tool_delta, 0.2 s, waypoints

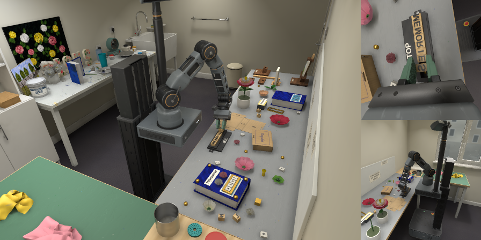R 201 811 1210, -21 75 -63, -88 14 45, 25. Base. Camera 1677, -3 53 85, 100 5 0

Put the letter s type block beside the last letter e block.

R494501506500500500495 B500500500
